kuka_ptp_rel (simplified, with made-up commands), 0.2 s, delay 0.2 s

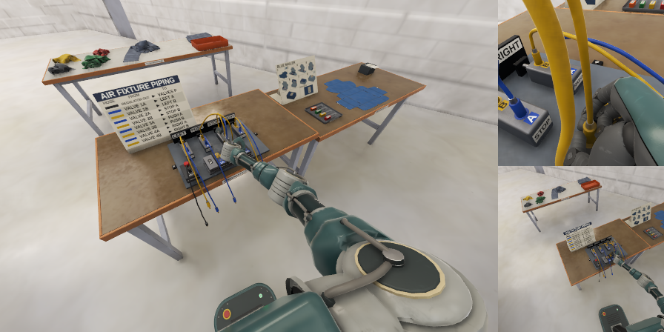R joints 49 15 -51 44 -9 -50 132, 787 -205 917, 64 20 -74, 33 -94 2, 0, tips 21 37 104, 19 56 108, 6 44 66, -8 40 60, -19 37 54. Torso joints 846. Base. Head -23 50. Camera 127 -32 1562, 58 -25 -77, -39 -92 0

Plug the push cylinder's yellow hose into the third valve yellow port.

PTP_REL {A1 0.17, A2 0.43, A3 0.60, A4 1.21, A5 1.71, A6 -1.55, A7 -1.62}
GRIP(20.3)
SET_thumb({thumb_x -2.9, thumb_y -7.5, thumb_z 1.6})
SET_index({index_x -1.3, index_y 7.0, index_z 0.5})
SET_middle({middle_x 0.0, middle_y -0.1, middle_z 3.8})
SET_little({little_x -1.2, little_y 1.0, little_z 3.1})
